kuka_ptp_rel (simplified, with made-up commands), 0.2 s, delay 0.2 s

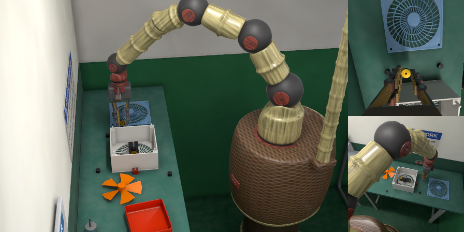R joints 44 34 30 73 0 43 64, 506 -455 71, -1 1 -100, -95 31 1, 22. Torso joints 250. Base. Camera 962 1227 1344, -31 -75 -59, -92 38 0

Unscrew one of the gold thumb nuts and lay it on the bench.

PTP_REL {A1 0.01, A2 1.11, A3 0.25, A4 -0.55, A5 0.02, A6 -0.82, A7 -0.02}
GRIP(17.0)
